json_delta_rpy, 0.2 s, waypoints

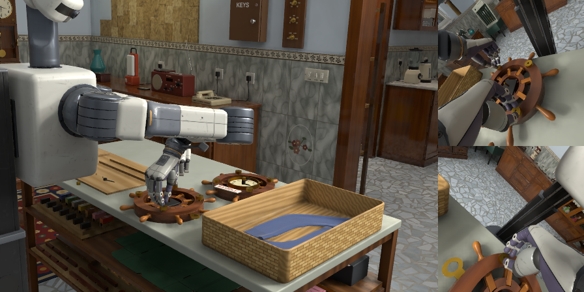R 369 -66 71, 0 0 -100, -99 -16 0, 7, tips 15 36 124, 24 58 126, 6 58 125, -10 40 66, -21 39 59. L 522 65 68, 0 0 -100, 78 63 0, 8, tips 15 -36 124, 23 -57 125, 7 -59 126, -10 -40 66, -22 -39 60. Base. Camera -483 -1149 599, 69 68 -25, 71 -70 3

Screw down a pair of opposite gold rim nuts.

{"right": {"position": {"x": -0.5, "y": 0.2, "z": -1.3}, "rotation": {"roll": 0.0, "pitch": 0.0, "yaw": 25.1}, "thumb": {"thumb_x": 0.6, "thumb_y": -0.1, "thumb_z": 0.5}, "index": {"index_x": -0.1, "index_y": 0.7, "index_z": 0.3}, "middle": {"middle_x": 0.0, "middle_y": 0.2, "middle_z": 0.1}, "ring": {"ring_x": 0.0, "ring_y": 0.1, "ring_z": 0.0}, "little": {"little_x": 0.2, "little_y": 0.0, "little_z": 0.0}}, "left": {"position": {"x": -0.5, "y": 0.3, "z": 0.1}, "rotation": {"roll": 0.0, "pitch": 0.0, "yaw": 25.0}, "thumb": {"thumb_x": 0.1, "thumb_y": 0.1, "thumb_z": 0.0}, "index": {"index_x": 0.0, "index_y": 0.3, "index_z": 0.0}, "middle": {"middle_x": 0.1, "middle_y": -0.2, "middle_z": -0.1}, "ring": {"ring_x": 0.0, "ring_y": 0.0, "ring_z": -0.4}, "little": {"little_x": 0.6, "little_y": 0.0, "little_z": -0.8}}, "base": {"forward": 0.0, "left": 0.1, "turn_left": 0.0}}
